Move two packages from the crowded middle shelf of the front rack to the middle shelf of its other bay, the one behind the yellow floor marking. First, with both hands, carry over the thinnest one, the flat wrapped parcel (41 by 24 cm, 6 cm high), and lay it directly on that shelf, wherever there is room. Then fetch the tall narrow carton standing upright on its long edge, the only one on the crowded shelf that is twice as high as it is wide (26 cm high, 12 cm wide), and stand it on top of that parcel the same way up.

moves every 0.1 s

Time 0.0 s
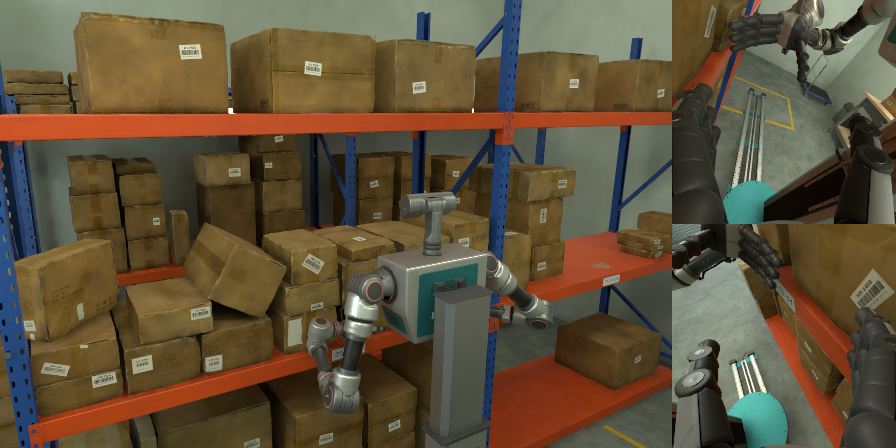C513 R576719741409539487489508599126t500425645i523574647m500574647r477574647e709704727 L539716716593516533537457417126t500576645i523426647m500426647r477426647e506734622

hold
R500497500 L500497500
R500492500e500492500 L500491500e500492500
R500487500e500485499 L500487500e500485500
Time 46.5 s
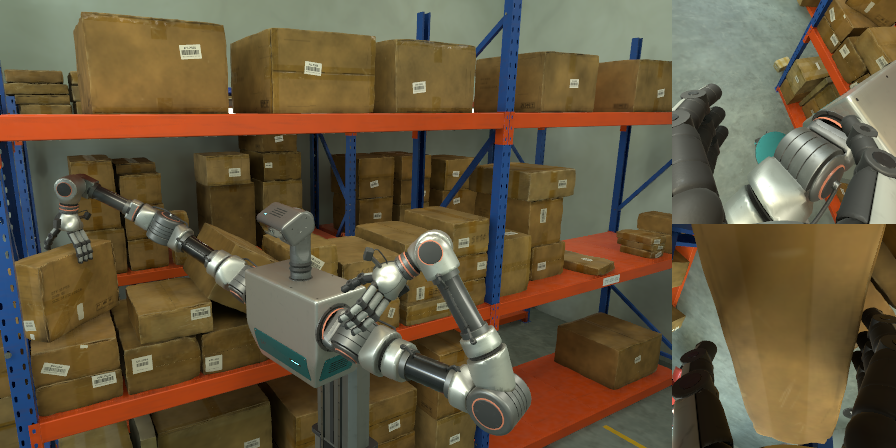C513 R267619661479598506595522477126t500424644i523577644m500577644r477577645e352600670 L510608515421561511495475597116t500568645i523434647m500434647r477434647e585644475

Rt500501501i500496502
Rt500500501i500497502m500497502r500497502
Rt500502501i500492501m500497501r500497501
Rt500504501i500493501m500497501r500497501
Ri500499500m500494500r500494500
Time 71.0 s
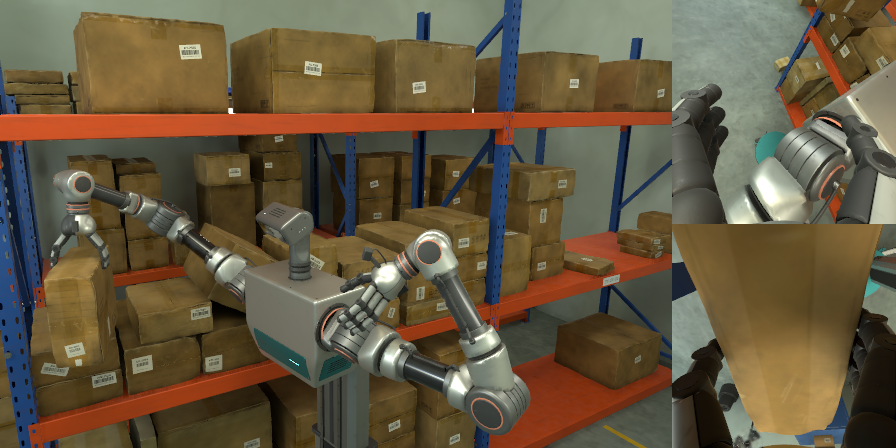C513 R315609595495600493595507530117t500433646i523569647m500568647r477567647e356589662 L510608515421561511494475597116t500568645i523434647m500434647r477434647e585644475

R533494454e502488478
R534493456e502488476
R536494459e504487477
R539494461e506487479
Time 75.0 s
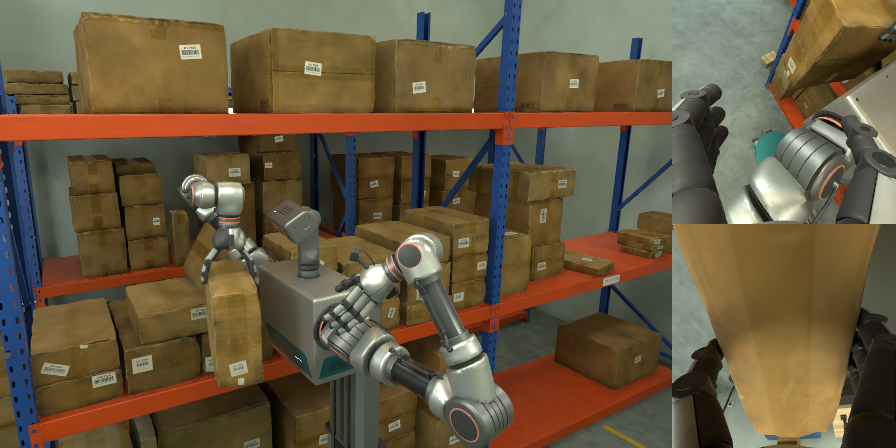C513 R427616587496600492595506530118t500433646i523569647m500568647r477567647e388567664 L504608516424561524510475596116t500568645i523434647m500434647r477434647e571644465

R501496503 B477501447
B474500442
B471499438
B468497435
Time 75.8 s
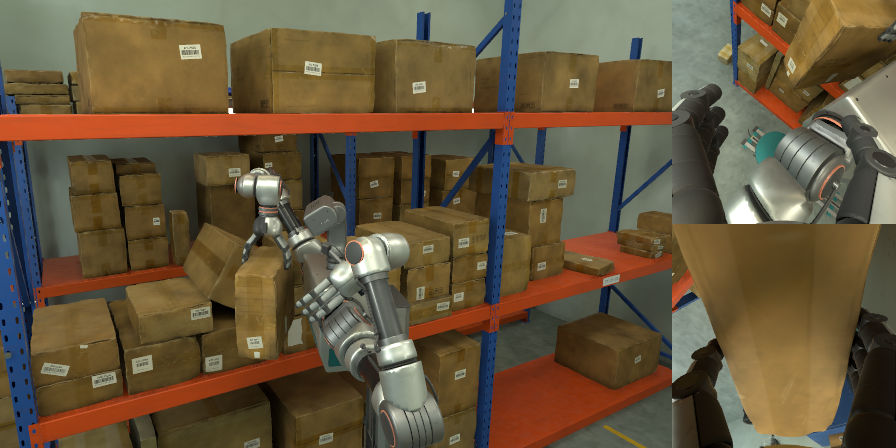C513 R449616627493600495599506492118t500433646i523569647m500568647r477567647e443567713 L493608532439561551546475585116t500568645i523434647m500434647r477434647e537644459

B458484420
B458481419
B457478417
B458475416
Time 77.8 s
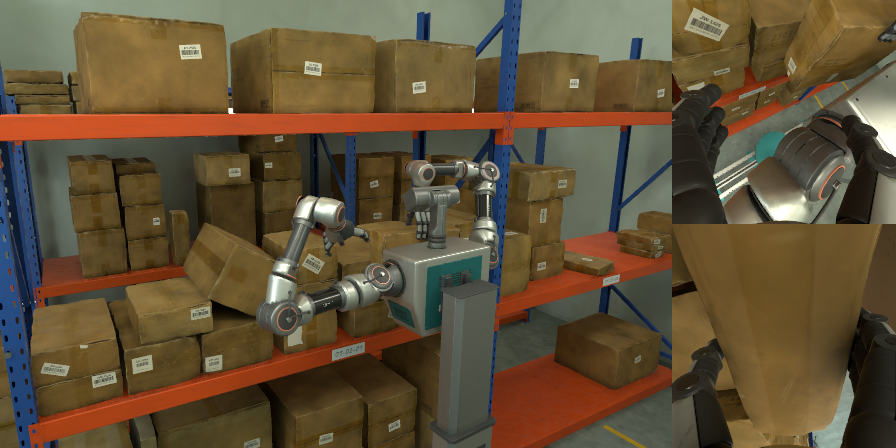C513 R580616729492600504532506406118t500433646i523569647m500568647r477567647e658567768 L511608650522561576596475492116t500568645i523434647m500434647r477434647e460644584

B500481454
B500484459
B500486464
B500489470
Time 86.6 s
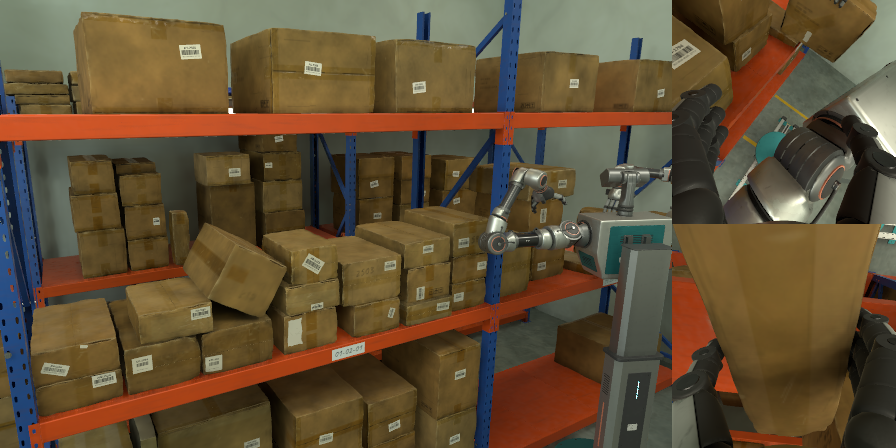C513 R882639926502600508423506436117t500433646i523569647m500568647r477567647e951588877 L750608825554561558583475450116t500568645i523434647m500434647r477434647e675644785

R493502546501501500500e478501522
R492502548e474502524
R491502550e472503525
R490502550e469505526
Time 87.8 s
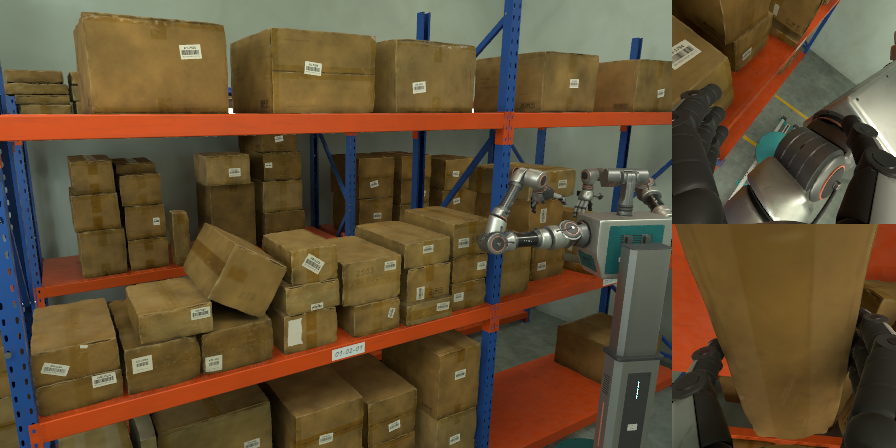C513 R871651985502600508422506437117t500433646i523569647m500568647r477567647e910603907 L750608826554561558583475450116t500568645i523434647m500434647r477434647e675644785

R494500515e477513508
R495499512e480512506
R496500511e480511505
R496502511e478513505
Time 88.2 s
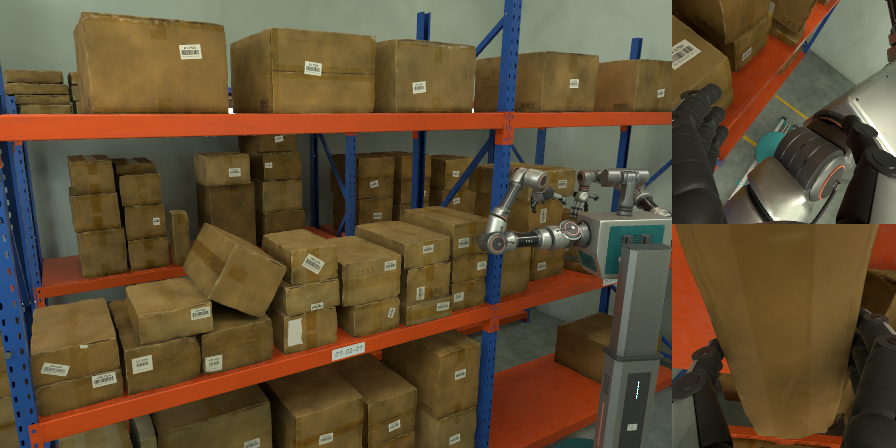C513 R869653991501600508423506437117t500433646i523569647m500568647r477567647e900609911 L750608825554561558583475450116t500568645i523434647m500434647r477434647e675644785

R496504510e479515505
R497505508e481515504
R498505505e487512502
R499504501e494508501
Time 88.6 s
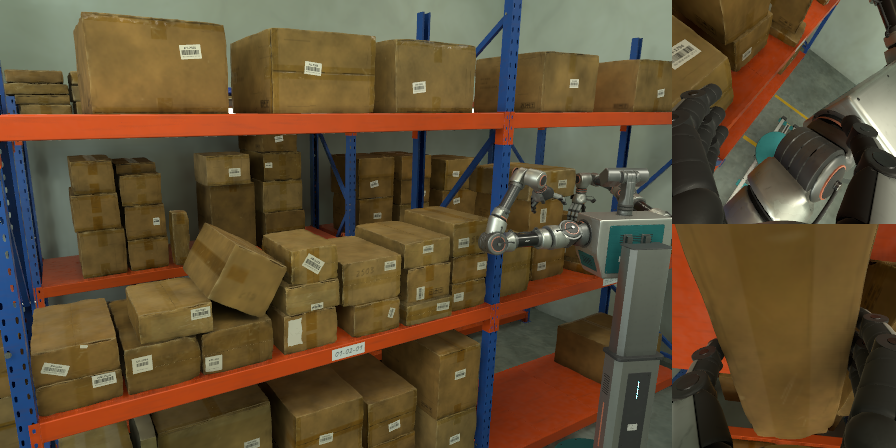C513 R868658996501600508423506437117t500433646i523569647m500568647r477567647e892616913 L750608826554561558583475450116t500568645i523434647m500434647r477434647e675644785

R499500499e498503499
hold
hold
R500495498
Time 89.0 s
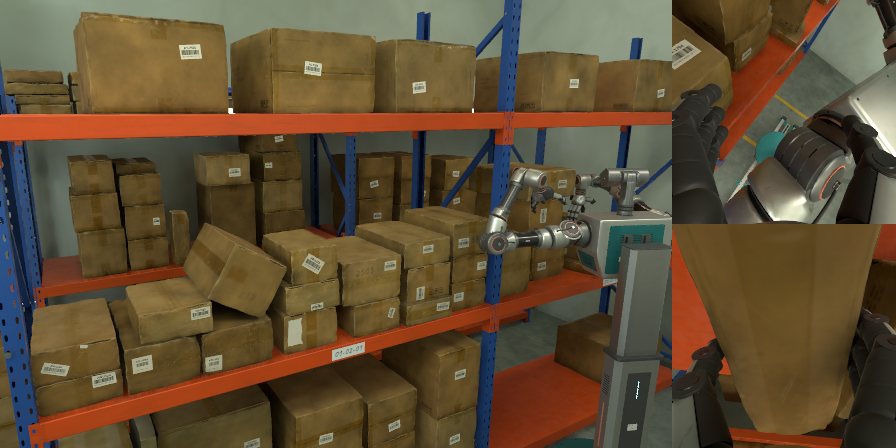C513 R868660997502600508423506437118t500433646i523569647m500568647r477567647e891617913 L750608825554561558583475450116t500568645i523434647m500434647r477434647e675644785

hold
hold
R500496498
R500497498
R500498498
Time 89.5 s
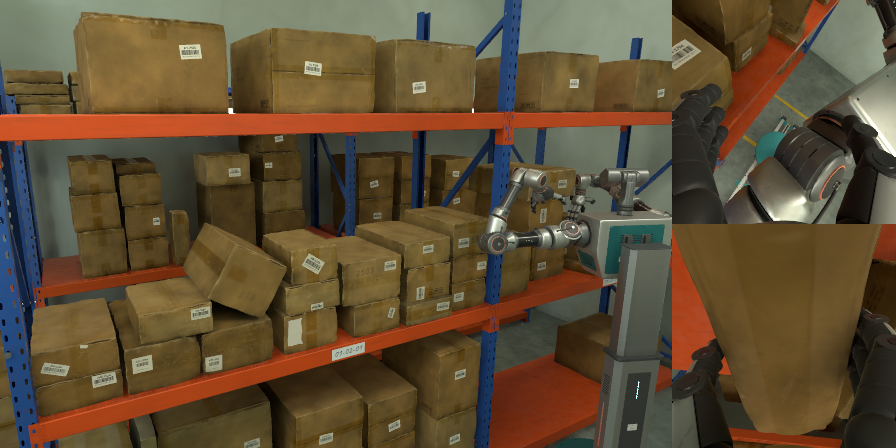C513 R868660997502600508423507437118t500433646i523569647m500568647r477567647e891618913 L750608825554561558583475450116t500568645i523434647m500434647r477434647e675644785

R500499497
hold
R500499498
hold
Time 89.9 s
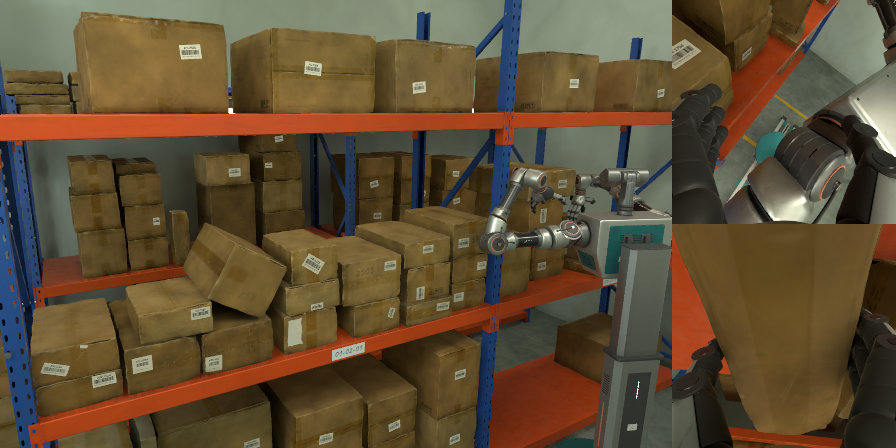C513 R868660997502600509422507437118t500433646i523569647m500568647r477567647e891617913 L750608825554561558583475450116t500568645i523434647m500434647r477434647e675644785

hold
R500504498t500521504i500496502m500487503r500479504
Rt500507502i500499501m500496502r500493502
Rt500499500i500501500m500501500r500501500
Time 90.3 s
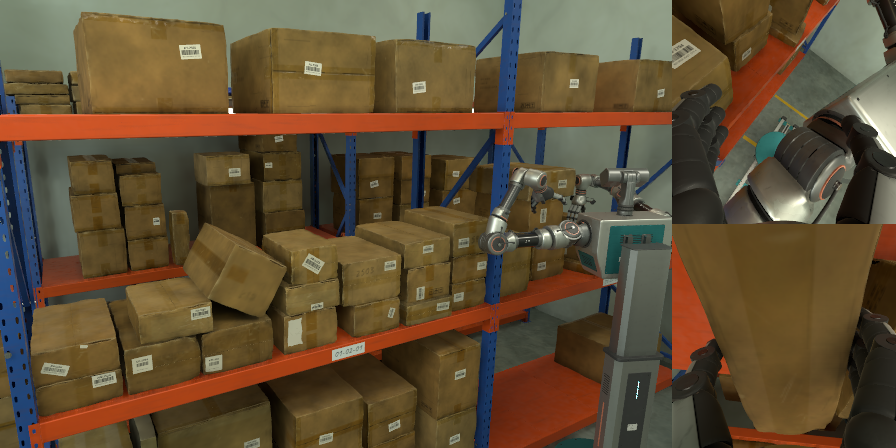C513 R868660996501600509422507437120t500431645i523570647m500569647r477568647e892617913 L750608825554561558583475450116t500568645i523434647m500434647r477434647e675644785

Ri500501500m500501500r500501500
Rt500500501i500502500m500502500r500502500
Rt500500501i500503500m500502500r500502500
Rt500496500i500505498m500506498r500506499
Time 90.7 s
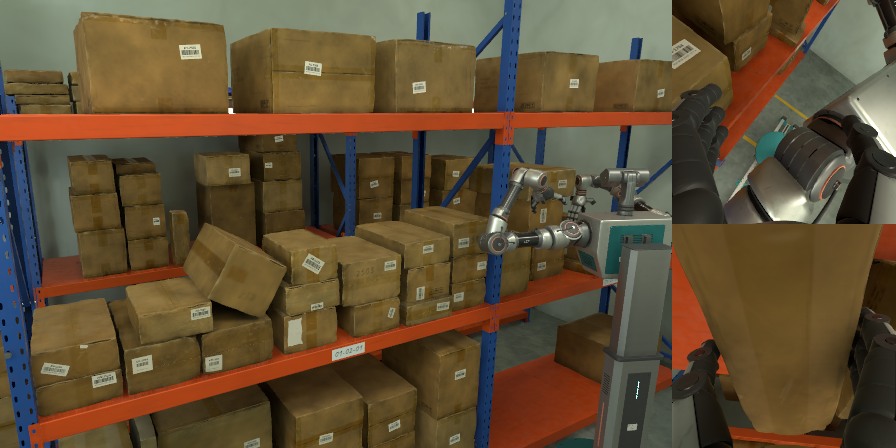C513 R868660996502600509422507437126t500427645i523573647m500571647r477570647e892617913 L750608825554561558583475450116t500568645i523434647m500434647r477434647e675644785

Rt500491497i500510495m500511495r500511496
Rt500483490i500515491m500516491r500515492
Rt500482487i500512492r500513492
Rt500489492i500507495
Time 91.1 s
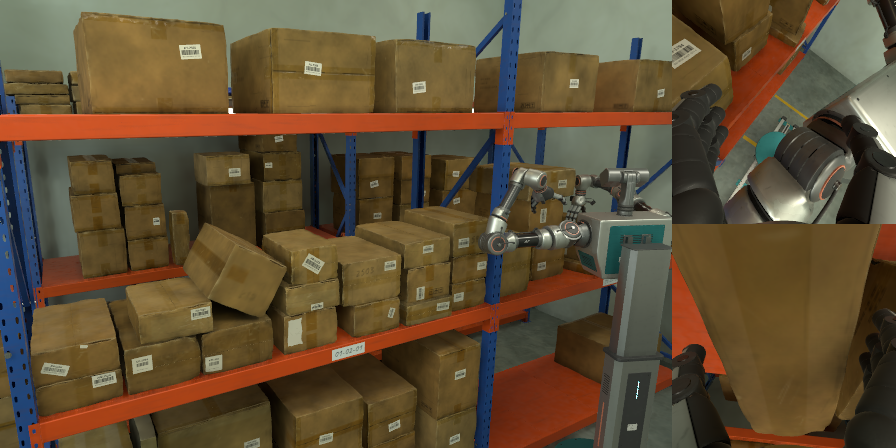C513 R868661996502600509423507437126t500411636i523586639m500586639r477585640e892617913 L750608825554561558583475450116t500568645i523434647m500434647r477434647e675644785

Rt500497498
hold
hold
R500499499
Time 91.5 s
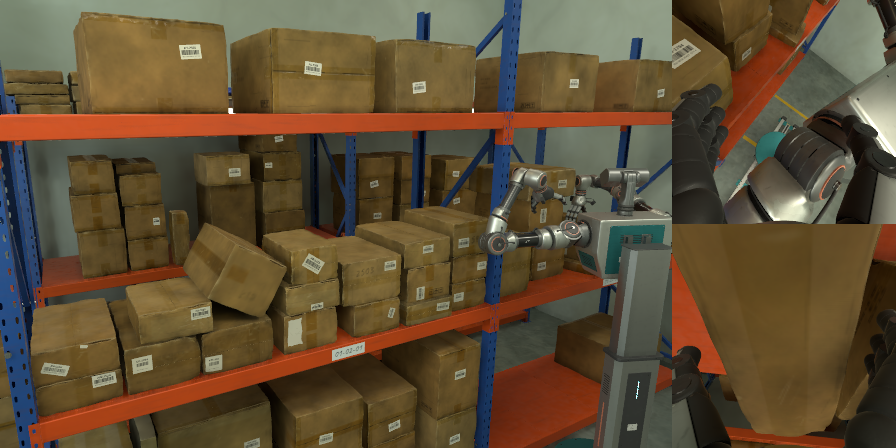C513 R868661996502600509422507437126t500410636i523588638m500588638r477588638e892617913 L750608825554561558583475450116t500568645i523434647m500434647r477434647e675644785

R500494497
R502487494501500501500
R507480488503500503500
R512474480506499506500e556464482
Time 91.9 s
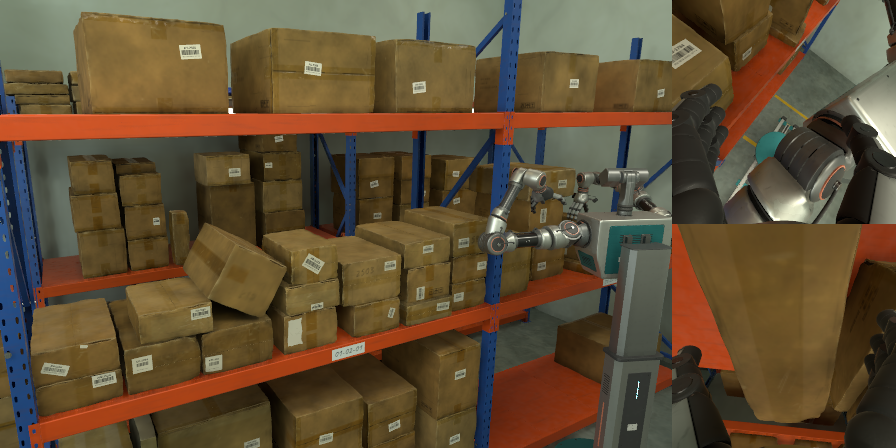C513 R869654993499599512422507437126t500410636i523588638m500588638r477588638e901611911 L749608825554561558583475450116t500568645i523434647m500434647r477434647e675644785

R518470471508499510500e572463471
R524469463510498512500
R527469460512498514500
R527471459513498514500
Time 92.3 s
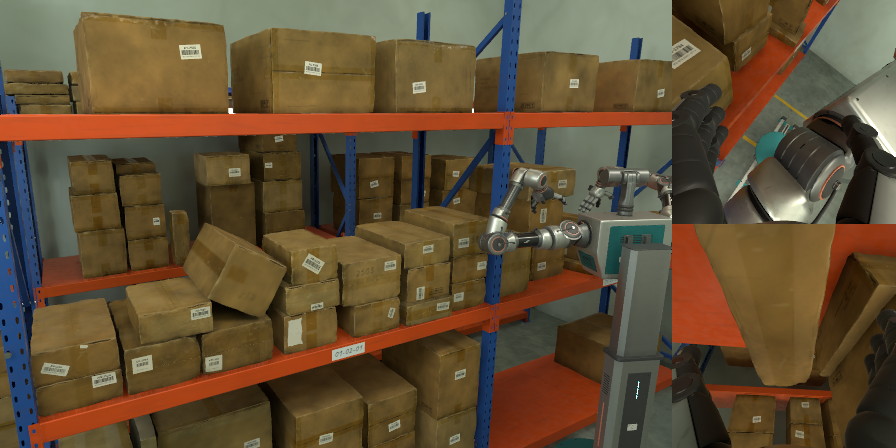C513 R878643980484595526423504437126t500410636i523588638m500588638r477588638e934598897 L750608825554561558583475450116t500568645i523434647m500434647r477434647e675644785

R526473460512498514500
R525474462511498514500
R523478467510498512500
R519482472508498509500
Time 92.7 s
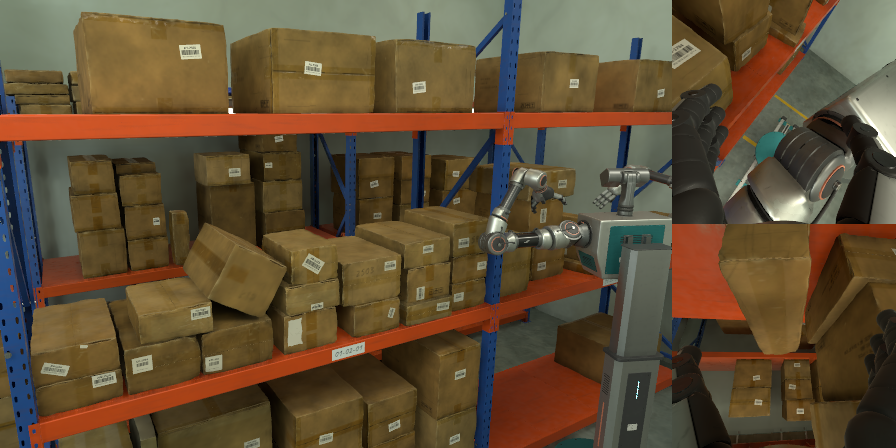C513 R889631962464583543424501435126t500410636i523588638m500588638r477588638e960602878 L750608825554561558583475450116t500568645i523434647m500434647r477434647e675644785

R513487480506499506500
R508491488504499504500
R503496495
R500499499500500501500
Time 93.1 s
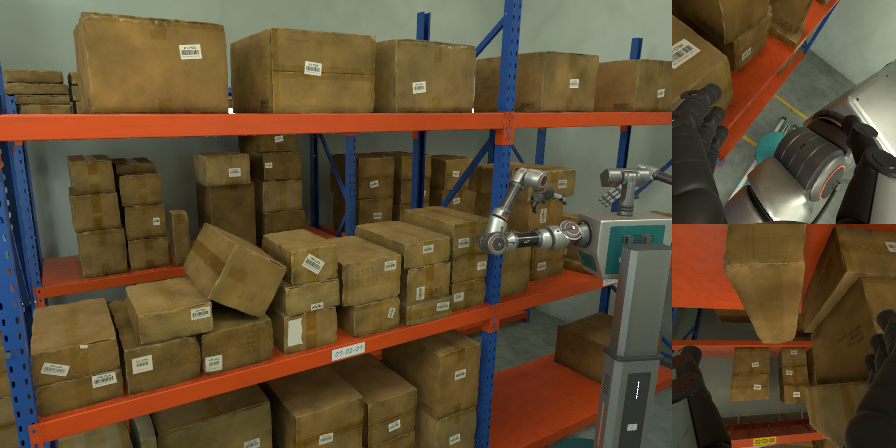C513 R892627957459579547425501434126t500410636i523588638m500588638r477588638e968606870 L750608825554561558583475450116t500568645i523434647m500434647r477434647e675644785

hold
hold
R501500500
hold
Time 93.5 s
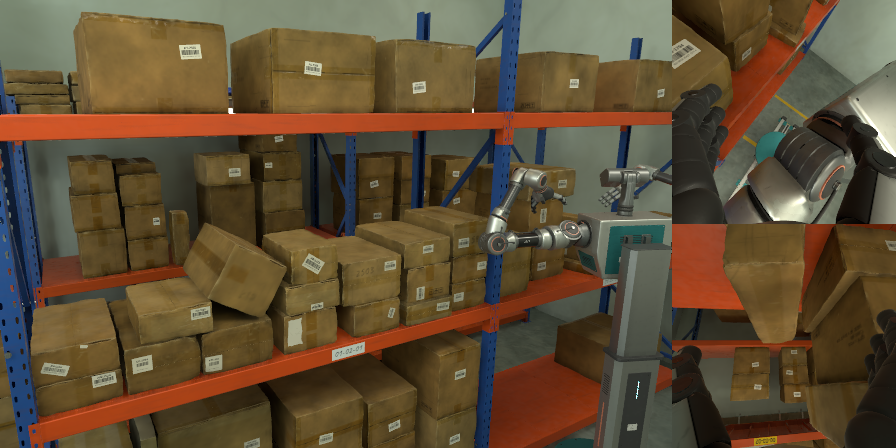C513 R892627958459578547425500434126t500410636i523588638m500588638r477588638e968606870 L750608825554561558583475450116t500568645i523434647m500434647r477434647e675644785

R501500501
R502501502
R503501502
R503501501
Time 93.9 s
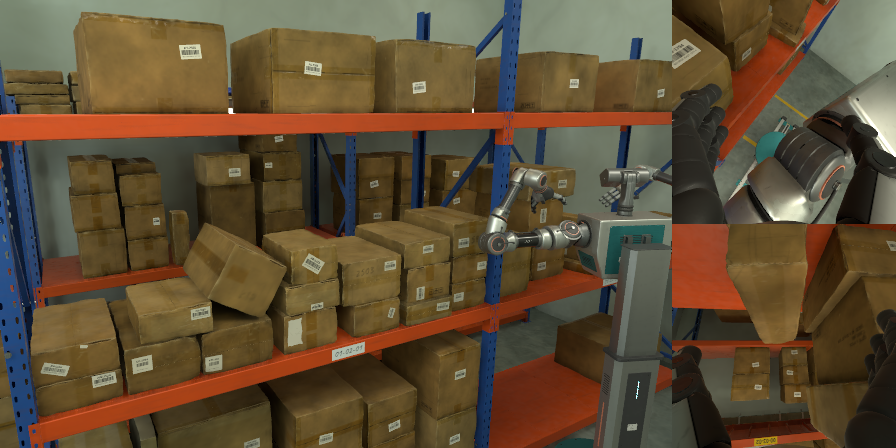C513 R893627958459578547425500434126t500410636i523588638m500588638r477588638e968607870 L750608825554561558583475450116t500568645i523434647m500434647r477434647e675644785

R502501500
hold
hold
hold
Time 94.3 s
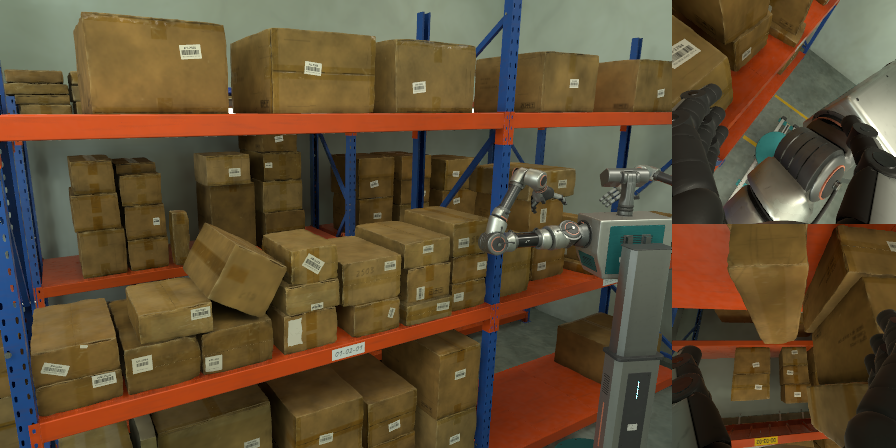C513 R894628958459578547425500434126t500410636i523588638m500588638r477588638e969607870 L750608825554561558583475450116t500568645i523434647m500434647r477434647e675644785

hold
hold
hold
hold
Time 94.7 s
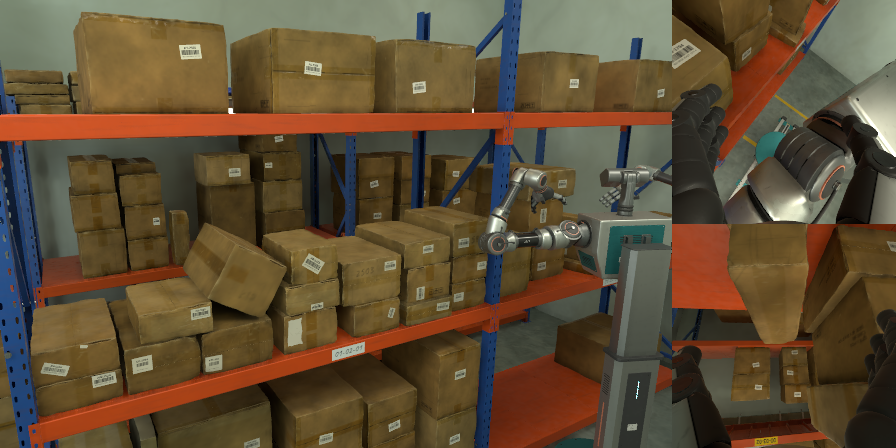C513 R894628958459578547425500434126t500410636i523588638m500588638r477588638e969607870 L750608825554561558583475450116t500568645i523434647m500434647r477434647e675644785

hold
hold
hold
hold
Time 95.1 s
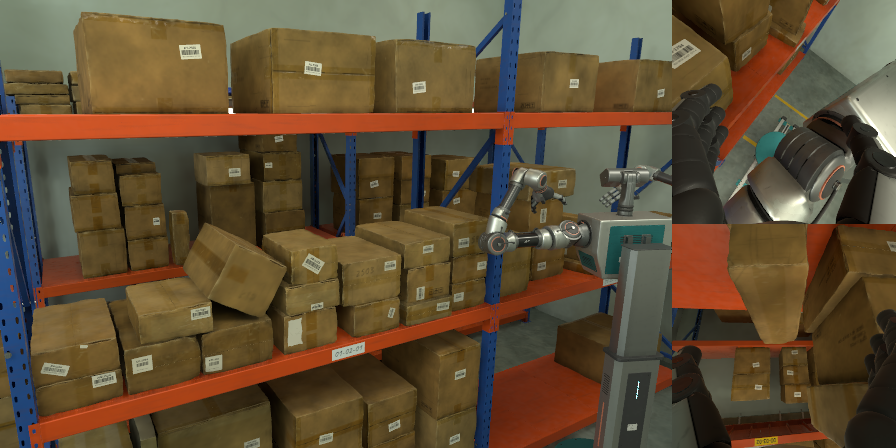C513 R894628958459578547425500434126t500410636i523588638m500588638r477588638e969607870 L750608825554561558583475450116t500568645i523434647m500434647r477434647e675644785

done
